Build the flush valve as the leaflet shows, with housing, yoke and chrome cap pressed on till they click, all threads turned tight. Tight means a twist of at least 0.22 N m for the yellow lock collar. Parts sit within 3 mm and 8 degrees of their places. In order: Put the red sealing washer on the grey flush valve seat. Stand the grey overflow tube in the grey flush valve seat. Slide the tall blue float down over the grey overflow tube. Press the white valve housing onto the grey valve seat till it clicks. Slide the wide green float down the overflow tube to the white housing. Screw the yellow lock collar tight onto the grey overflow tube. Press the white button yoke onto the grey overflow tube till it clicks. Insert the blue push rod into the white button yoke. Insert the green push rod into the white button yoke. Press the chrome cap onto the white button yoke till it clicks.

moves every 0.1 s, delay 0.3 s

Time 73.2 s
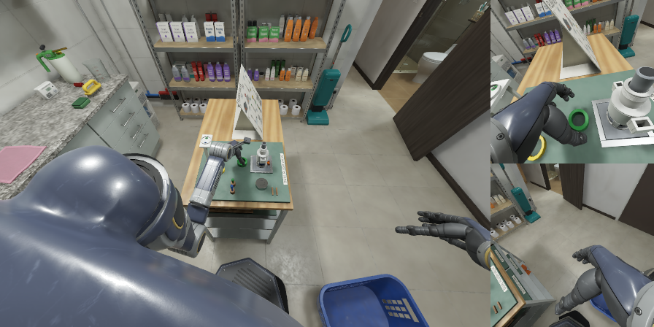C554 R607609282461580545590523536096t515488623i521606624m504606625r487607622l472604602e587624204 L494663383539592509522500403080t515501624i524406626m506406625r490460566l479461560e454635279 E532553

L499500500
Lt500498500m501501500
L499503500t500494500i500504500m501505500
L498506501
L499512501t500494500i500504500m500505500
L499518501t500494500i500504500m500505500
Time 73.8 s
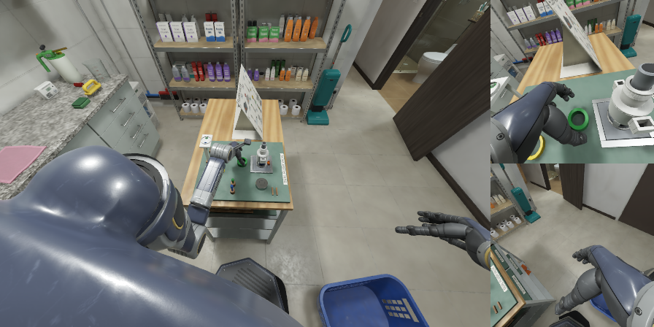C554 R607609282461580545590523536096t515488623i521606624m504606625r487607622l472604602e587624204 L494664383539592509523500403080t515501624i524406626m506406625r490460566l479461560e454635279 E532553

L499519501t500495500i500504500m500505500
L498515500t500495500i500505500m500505500
L498510499t500495500i500505500m500505500
L498506499t500495500i500505500m500505500
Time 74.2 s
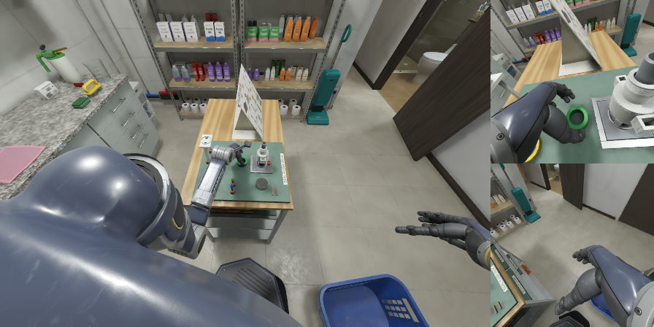C554 R607609282461580545590523536096t515488623i521606624m504606625r487607622l472604602e587624204 L495669383539592509523500403066t515493624i524411626m507412625r490460566l479461560e455635278 E532553

L499503500t500496500i500505500m500505500
L499502500t500496500i500505500m500505500
Lt500501500i500505500m500501500
Li500505500
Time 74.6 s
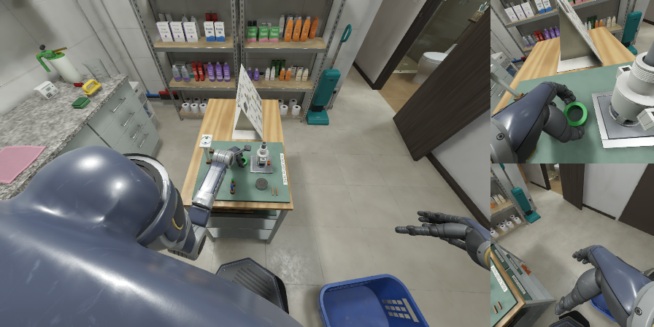C554 R607609282461580545590523536096t515488623i521606624m504606625r487607622l472604602e587624204 L495674383539592509523500403053t515487624i524418626m507420625r490460566l479461560e455635278 E532553

Lt500496500i499501500m500502500
Lt501487499i499503499m500506499r500499498l500500498
Lt501481498i499506499m500508498r500500497l501500497
Lt501482497i499508499m500509498r500500497
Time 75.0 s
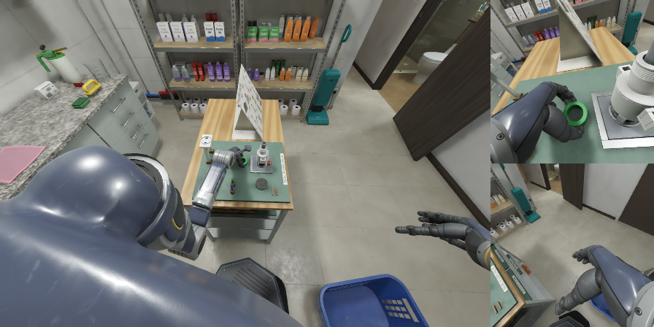C554 R607609282461580545590523536096t515488623i521606624m504606625r487607622l472604602e587624204 L495674384539592509523500403051t515488624i524423626m507421625r490460566l479461560e455635278 E532553

Lt501482497i499509499m499510498r500500497l501499497
L498500499r500500497
L498499499r500500497l500500498
L498495499r500500497l500500498
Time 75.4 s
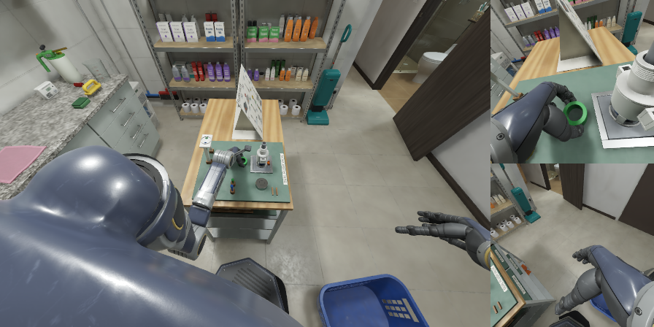C554 R607609282461580545590523536096t515488623i521606624m504606625r487607622l472604602e587624204 L495674384539592509523500403047t515485624i524422625m507422625r490460563l479461557e455635278 E532553

L498487500
L499473500r500499497l500499498
L499461500e494498514
L498453500
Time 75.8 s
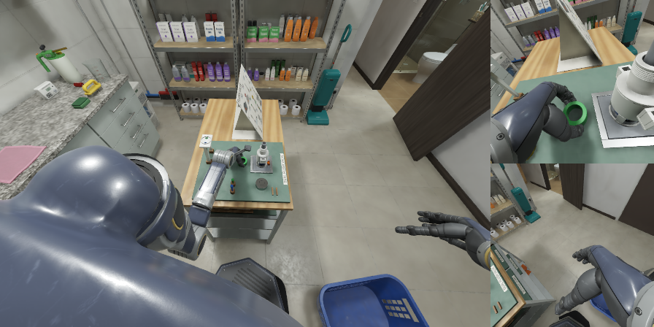C554 R607609282461580545590523536096t515488623i521606624m504606625r487607622l472604602e587624204 L495673383539592509523500403047t515484624i524422625m506422625r490460560l479460554e455635278 E532553

L498450499499501500500t500482497r500499499l500499499
L501450499
L506453499
L517460498m501510498r499499499
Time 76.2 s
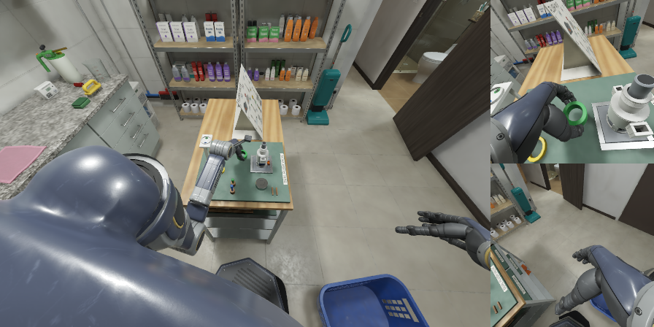C554 R607609282461580545590523536096t515488623i521606624m504606625r487607622l472604602e587624204 L495654383539592509523500403047t515485624i524422625m506422625r490459557l478459552e453634284 E532553

L528467497500501499500
L537472497
L540477496500501500500e509486534
L535488496e509488526
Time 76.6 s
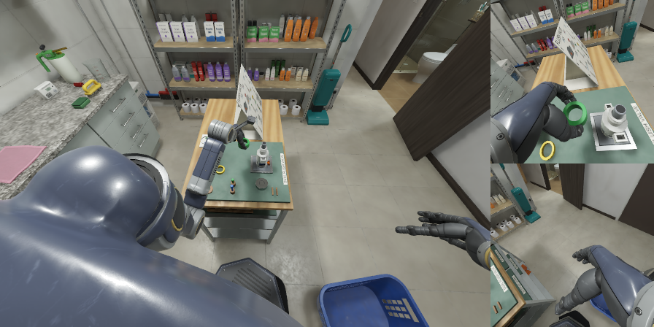C554 R607609282461580545590523536096t515488623i521606624m504606625r487607622l472604602e587624204 L501635383539592508522500403047t514484624i524422625m506422626r490458556l478459551e453630296 E532553

L526502497500501500500
L514517498
L504525499
L500522499
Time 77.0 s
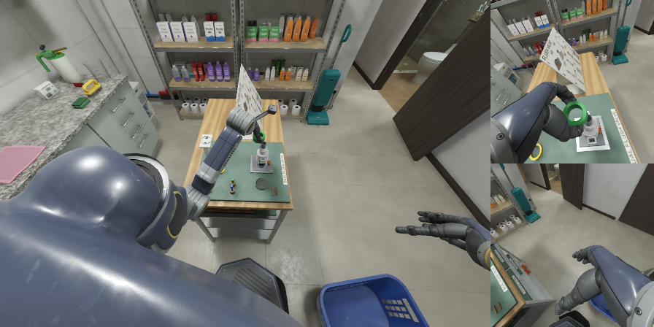C554 R607609282461580545590523536096t515488623i521606624m504606625r487607622l472604602e587624204 L517627381539592508521500402047t514484624i524422625m507422626r489458556l478458551e456626305 E532553

L498514500
L498507500
hold
hold
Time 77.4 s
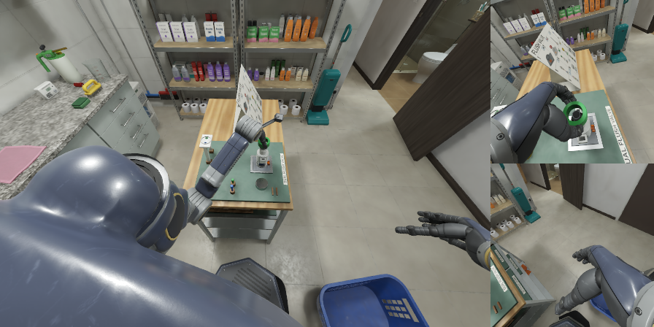C554 R607609282461580545590523536096t515488623i521606624m504606625r487607622l472604602e587624204 L520636381539592508520500402047t514484624i524422625m507422626r489458556l478458551e456629301 E532553

hold
hold
hold
L498500501
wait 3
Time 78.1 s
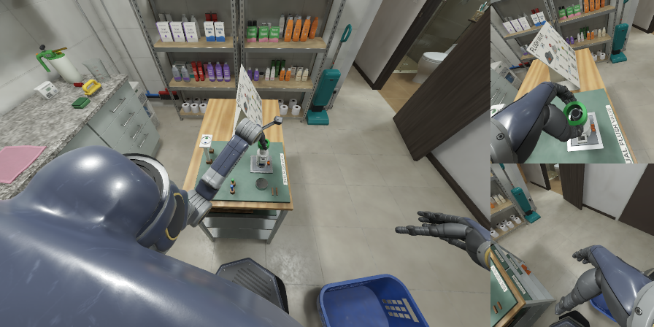C554 R607609282461580545590523536096t515488623i521606624m504606625r487607622l472604602e587624204 L520637381539592508520500402047t514484624i524422625m507422626r489458556l478458551e456629301 E532553

L499501499500500501500
L500502499499500501500
L500504499499500501500
L499506499499500502500
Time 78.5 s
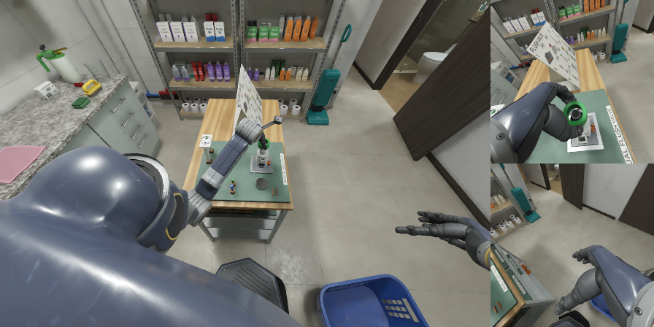C554 R607609282461580545590523536096t515488623i521606624m504606625r487607622l472604602e587624204 L520637381539592508520500402047t514484624i524422625m507422626r489458556l478458551e456629301 E532553

L498508499
L498510499
L498514499
L498516499
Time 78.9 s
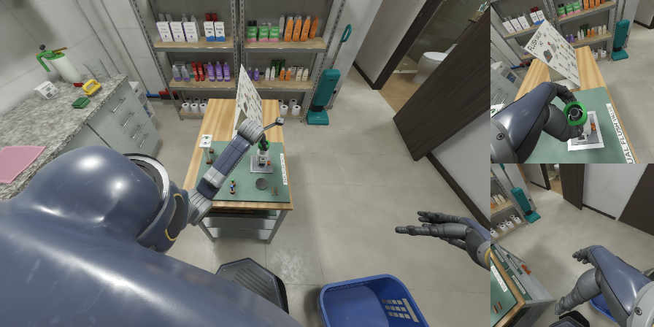C554 R607609282461580545590523536096t515488623i521606624m504606625r487607622l472604602e587624204 L521640381536593506520499402047t514484624i524422625m507422626r489458556l478458551e457629301 E532553

L498517500
L498516499
L498510499t502482497m499510497r500499500
L499505500
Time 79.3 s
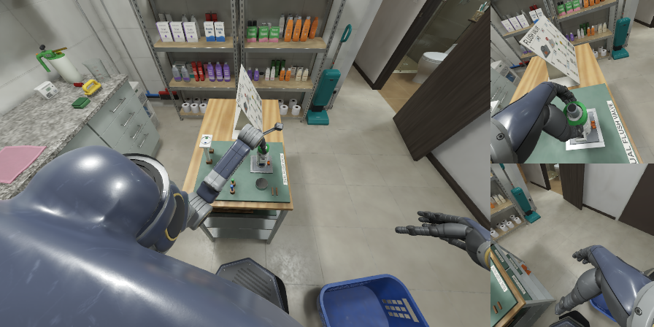C554 R607609282461580545590523536096t515488623i521606624m504606625r487607622l472604602e587624204 L521646381536593506520499402047t514484624i524422625m507422626r489458556l478458551e456630298 E532553

L499503500
hold
L498501499
hold
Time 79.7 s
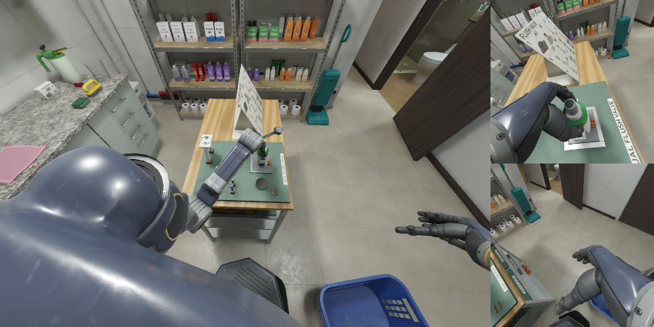C554 R607609282461580545590523536096t515488623i521606624m504606625r487607622l472604602e587624204 L521649381536593507520499402047t515485624i524423625m506423625r490457556l478458551e456630296 E532553

Lt501487498i500507499m500507498
Lt500495500i500502500m500502500
L498500499t500501500i500499500m500499500
L498499499t500502500i499498500m500498500
L498498500t500503500i500496500m500497500
L498495500t500504500i500496500m500496500
L495494499t500510500i500489500m500489500r500502503l500501501
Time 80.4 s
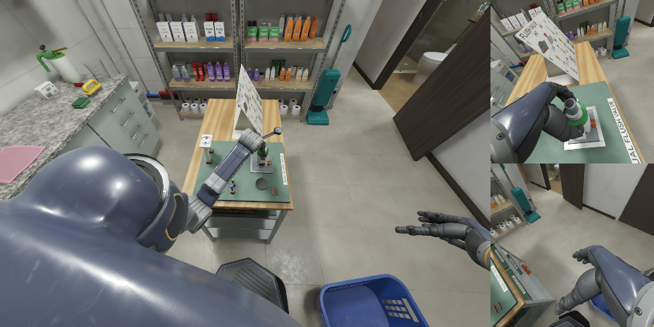C554 R607609282461580545590523536096t515488623i521606624m504606625r487607622l472604602e587624204 L521649381536593506520499402051t515487624i524421625m506421625r490457556l478458551e456631296 E532553

L487496497500501502500t500510500i500489500m500489500r500501503l501502505
L476499496499501504500r500502507l500501504
L465504495499501507500
L458509494499502508500r500500503l500500502
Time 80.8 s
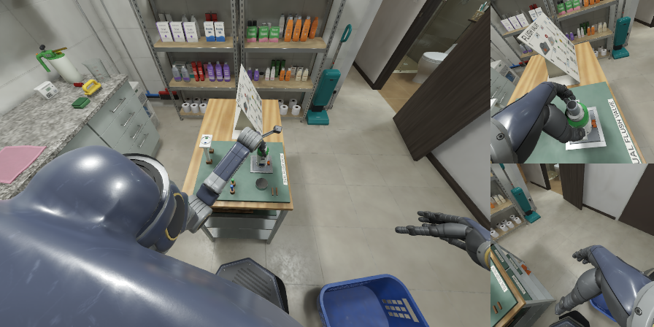C554 R607609282461580545590523536096t515488623i521606624m504606625r487607622l472604602e587624204 L519647381536593506520499402066t515494625i524413626m506413625r490458558l478459552e456630296 E532553

L454512493498502509500r500500502e492504485
L453513493498502509500r500500502l501500502e494504485
L454514493498502509500e497504483
L454514493499502509500r500500501l500500502e500503484
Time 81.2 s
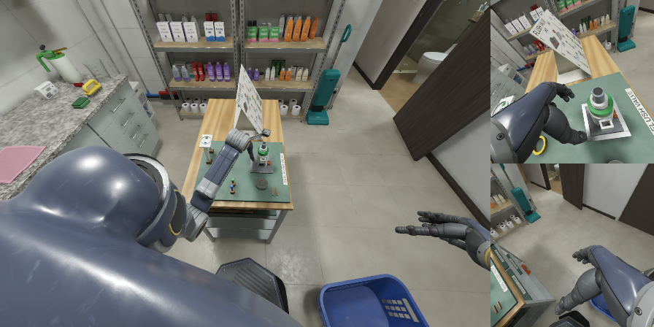C554 R607609282461580545590523536096t515488623i521606624m504606625r487607622l472604602e587624204 L501650378524597504518499402076t515499624i524408625m506408625r490459564l478460557e453633288 E532553

L454513493499501509500l500500501
L455513493499501509500
L461515494499502508500l501501501
L468515495499501506500
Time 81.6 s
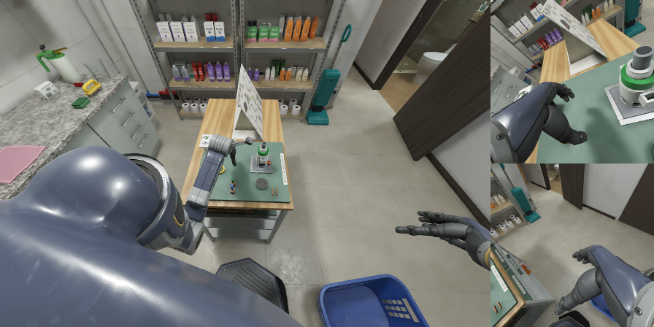C554 R607609282461580545590523536096t515488623i521606624m504606625r487607622l472604602e587623204 L483656376512599502515500401076t515499624i524408625m506408625r490459565l478460558e452634281 E532553

L480513496499500504500
L490509498
L495505499500500501500
hold
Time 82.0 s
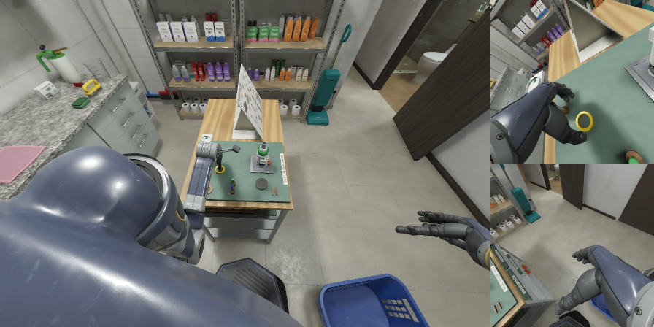C554 R607609282461580545590523536096t515488623i521606624m504606625r487607622l472604602e587623204 L467662373501600500514500401076t515499624i524408625m506408625r490459566l479461560e455635274 E532553

hold
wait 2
L500504499t500495500i500505500m500505500
L500510498
L500517497i500505500m500505500
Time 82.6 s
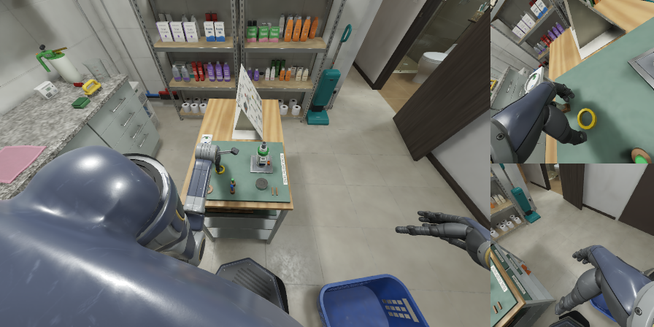C554 R607609282461580545590523536096t515488623i521606624m504606625r487607622l472604602e587623204 L466663373500600500514500401076t515499624i524408625m506408625r490460566l479461560e455635273 E532553

L500521497t500496500i500505500m500505500
L500519498t500496500i500505500m500505500
L499513499t500496500i500505500m500505500
L498509500t500496500i500505500m500505500
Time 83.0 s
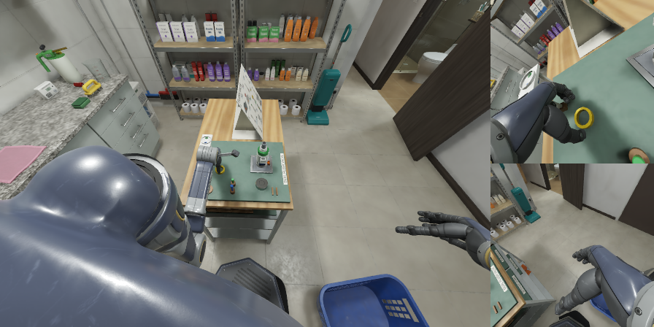C554 R607609282461580545590523536096t515488623i521606624m504606625r487607622l472604602e587623204 L466669372500600500514500401066t515494624i524413625m506414625r490460566l479461560e456635270 E532553

L498506500t500496500i500505500m500505500
Lt500496500i500505500m500505500
Lt500496500i500505500m500505500
Lt500496500i500505500m500505500
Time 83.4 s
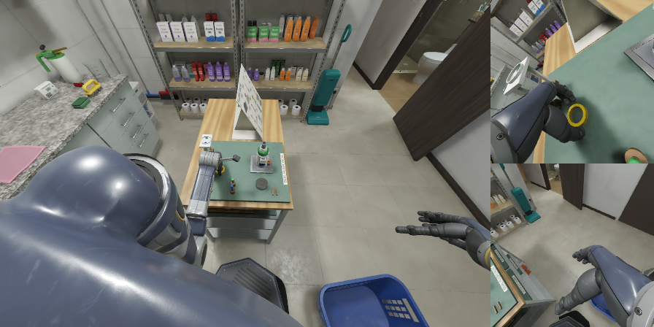C554 R607609282461580545590523536096t515488623i521606624m504606625r487607622l472604602e587623204 L466674372500600500514500401056t515490624i524419625m506419625r490460566l479461560e457635269 E532553

Lt500496500i500505500m500505500
Lt500499500i500501500m500501500
Lt500490499i499503499m500503499r500500499l500500499
Lt501481497i499507498m500507497r500500497l500500497
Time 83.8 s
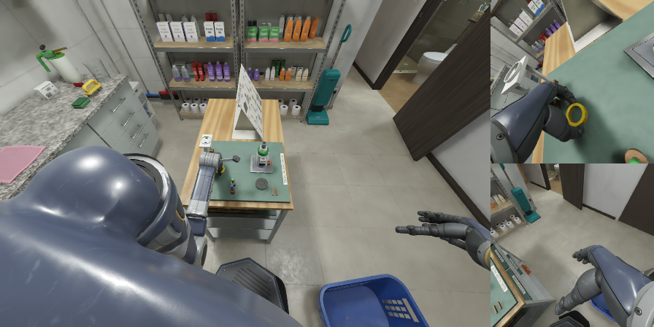C554 R607609282461580545590523536096t515488623i521606624m504606625r487607622l472604602e587623204 L466675372500600500514500401046t515486625i524425625m506425625r490460566l479461560e457635269 E532553

Lt502475495i499511498m500511496l501500497
Lr500500497l501499497
L500497500t502476495i499512498m500512497r500500497l501499497
L503491500500498500500
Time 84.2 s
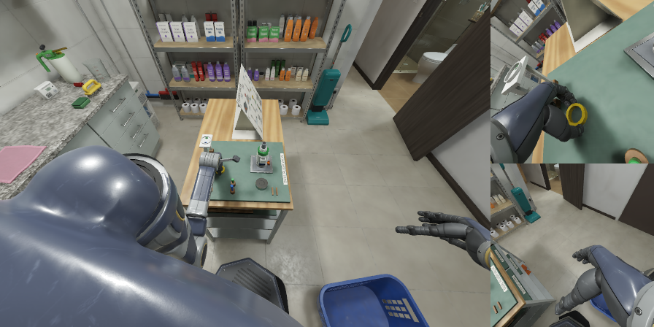C554 R607609282461580545590523536096t515488623i521606624m504606625r487607622l472604602e587623204 L466674372500600500514500401043t515485624i524426625m506426625r490460564l479461558e457635269 E532553

L511482502500493500500r500500497l500500498
L519475503500489500500
L525471504500485500500r500499497l500500498
L530469505500483500500
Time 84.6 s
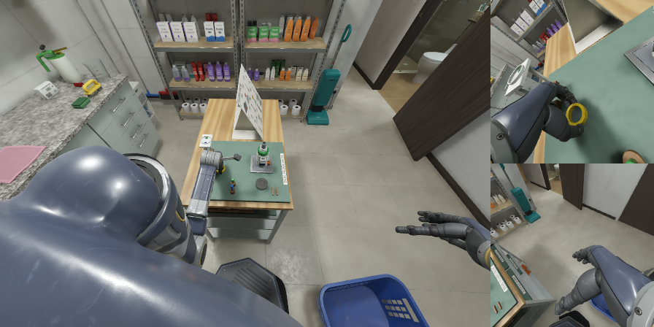C554 R607609282461580545590523536096t515488623i521606624m504606625r487607622l472604602e587623204 L468672372500600500517500401042t515484624i524427625m506426625r490460560l479460554e457635270 E532553

L531468506500482500500
L531468506500482499500r500499499l500499499e501486556
L531468506500483499500
L531468506499483500500
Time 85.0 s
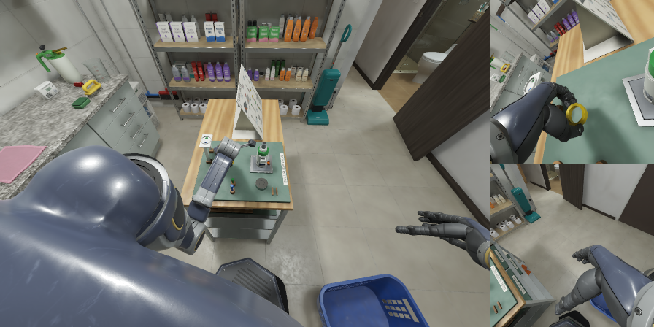C554 R607609282461580545590523536096t515488623i521606624m504606625r487607622l472604602e587623204 L481658375500600500539500408042t515484624i524427625m506426625r490459557l479460552e453634282 E532553

L533466506499482500500r500499499l500499499
L533466505500483499500
L527472504500487499500
L519479503500490500500e541485510
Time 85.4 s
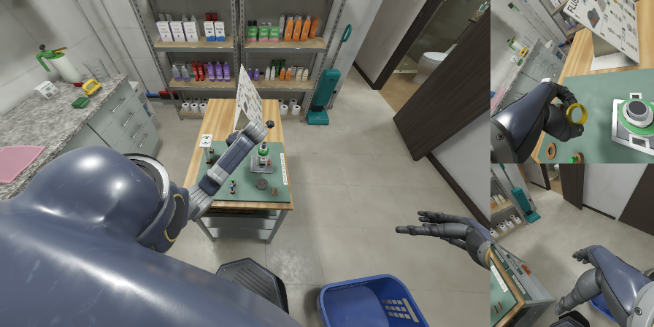C554 R607608282461580545590523536096t515488623i521606624m504606625r487607622l472604602e587623204 L497641378500600500565500424042t515484624i524427625m506426625r490458557l478459551e461624309 E532553

L514482503500492500500e551492493
L515484502500492500500e552490490
L520481503500490500500e555481493
L526478504500486500500e560469496
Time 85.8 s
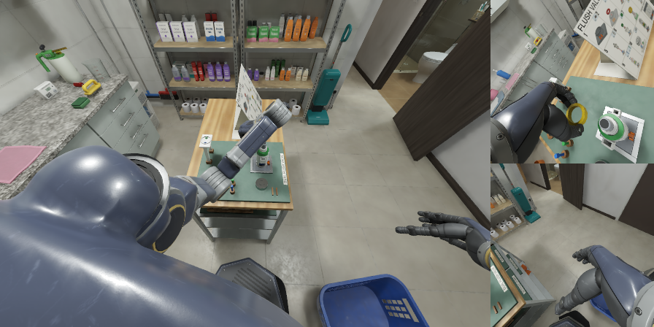C554 R607609282461580545590523536096t515488623i521606624m504606625r487607622l472604602e587624203 L507632379500600501576500435042t515484624i524427625m506426625r490457556l478458551e472618316 E532553

L524490503500486500500e548470496
L516510501500489500500e527481496
L506525501500492500500
L499533500500495500500
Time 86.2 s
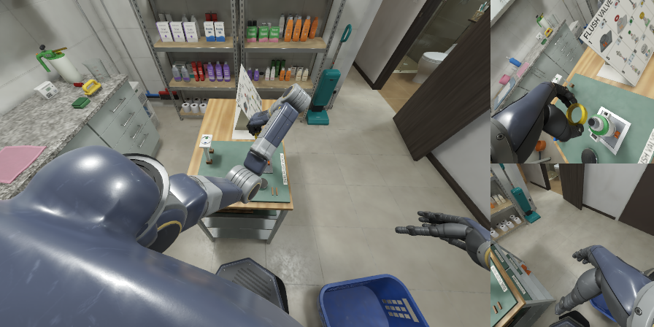C554 R607609282461580545590523536096t515488623i521606624m504606625r487607622l472604602e587624204 L517623381500600500587500450042t515484624i524427625m506426625r490457556l478458551e496611312 E532553

L497529499
L498519499501499499500
L499509499
hold
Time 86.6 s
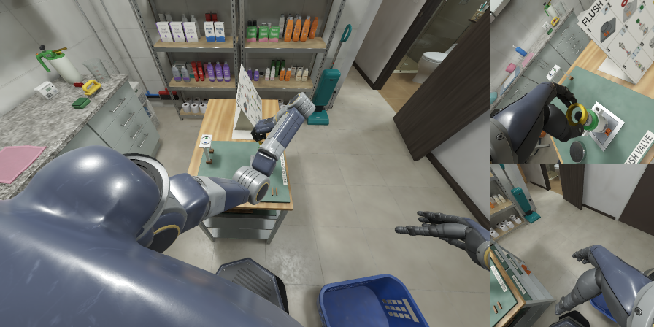C554 R607609282461580545590523536096t515488623i521606624m504606625r487607622l472604602e587624203 L521636381500600500592500460042t515484624i524427625m506426625r490457556l478458551e501609309 E532553

hold
hold
hold
L497501499499500500500
L497502499498500501500
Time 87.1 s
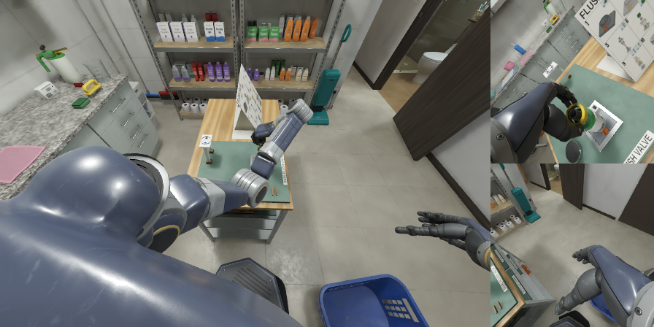C554 R607609282461580545590523536096t515488623i521606624m504606625r487607622l472604602e587624204 L521638382500600500592500460042t515484624i524427625m506426625r490457556l478458551e500610309 E532553

L497503499
L497504499
L497505499
L498505499
L498505499
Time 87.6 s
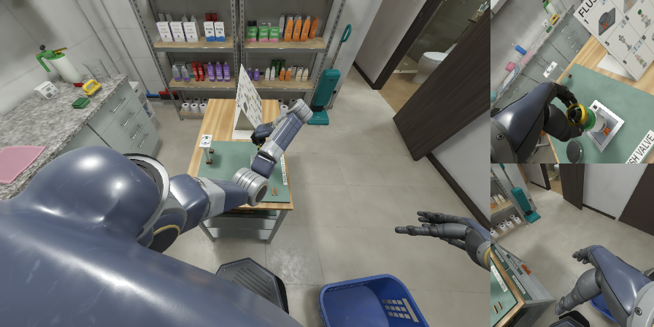C554 R607609282461580545590523536096t515488623i521606624m504606625r487607622l472604602e587624204 L520639381499600499592500460042t515484624i524427625m506426625r490457556l478458551e500610309 E532553

L498506499
L498500499
hold
hold
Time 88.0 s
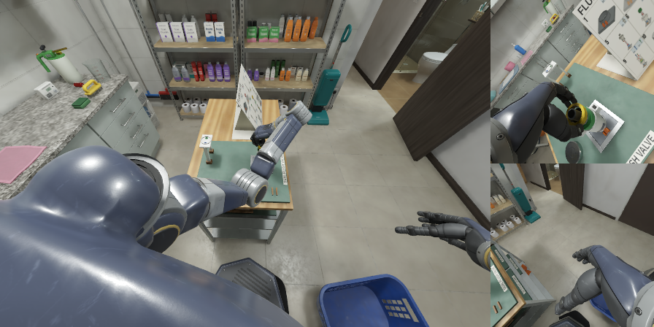C554 R607609282461580545590523536096t515488623i521606624m504606625r487607622l472604602e587624204 L520641382500600499592500460042t515484624i524427625m506426625r490457556l478458551e500610309 E532553

hold
L498500499
hold
hold
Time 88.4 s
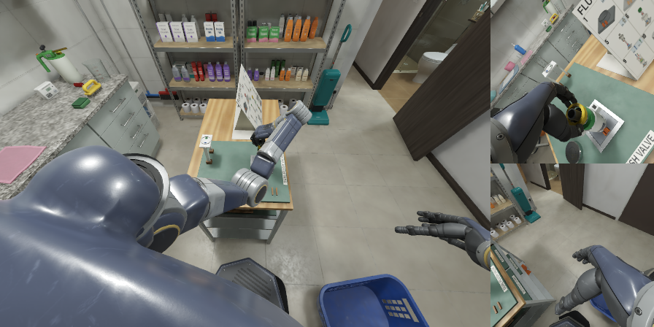C554 R607609282461580545590523536096t515488623i521606624m504606625r487607622l472604602e587624204 L520640381500600499592500460042t515484624i524427625m506426625r490457556l478458551e500610309 E532553

L498498499
L498496499
L498495500
L498495499
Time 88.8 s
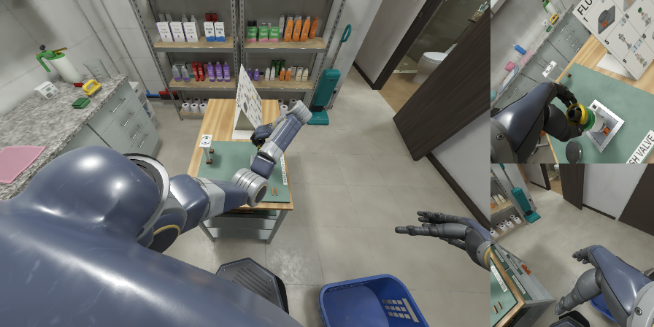C554 R607609282461580545590523536096t515488623i521606624m504606625r487607622l472604602e587624204 L520640381499600499592500460042t515484624i524427625m506426625r490457556l478458551e500610309 E532553

L498495499
hold
hold
Lt503476495i498513497m500513496
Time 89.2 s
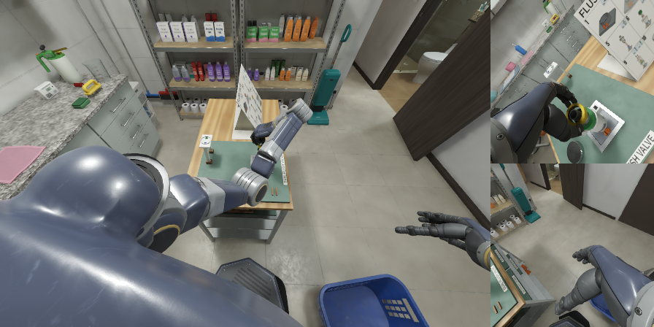C554 R607609282461580545590523536096t515488623i521606624m504606625r487607622l472604602e587624204 L520638381499600499592500460042t515484624i524427625m506426625r490457556l478458551e500609309 E532553

hold
hold
hold
L498501498
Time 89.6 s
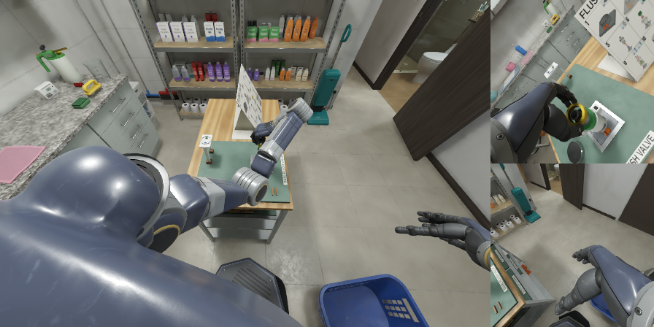C554 R607609282461580545590523536096t515488623i521606624m504606625r487607622l472604602e587624204 L520638381499600499592500460042t516484624i524427625m506426625r490457556l478458551e501609309 E532553

L498503498
L498504499
L498505499
L498505499
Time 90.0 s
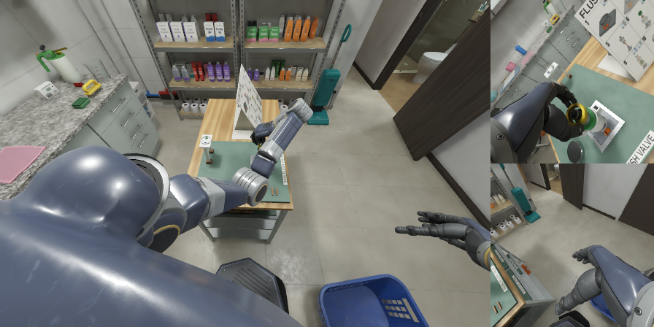C554 R607609282461580545590523536096t515488623i521606624m504606625r487607622l472604602e587624204 L520639381499600499592500460042t516484624i524427625m506427625r490457556l478458551e500610309 E532553

L498506499
L498506499
L498505499
L498505499
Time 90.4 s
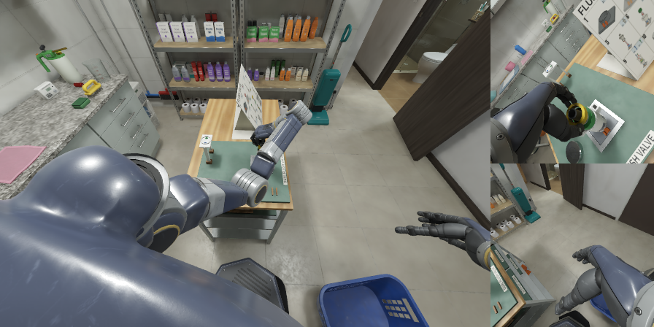C554 R607609282461580545590523536096t515488623i521606624m504606625r487607622l472604602e587624204 L520640381499600499592500460042t516484624i524427625m506427625r490457556l478458551e500610309 E532553

L498505499
L498504499
L498504500
L498500500
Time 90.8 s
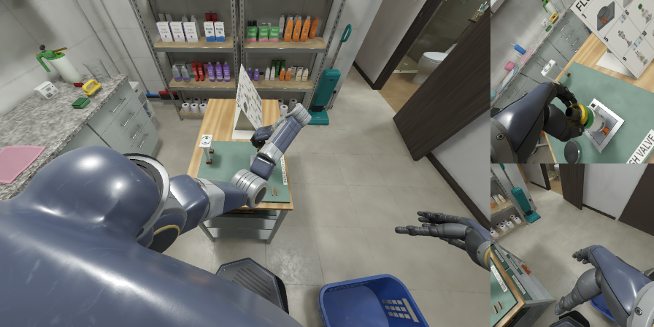C554 R607609282461580545590523536096t515488623i521606624m504606625r487607622l472604602e587624204 L520643381499600499592500460042t516484624i524427625m506427625r490457556l478458551e500611308 E532553

Lt501476495i498512498m500511497
hold
L498500499
hold
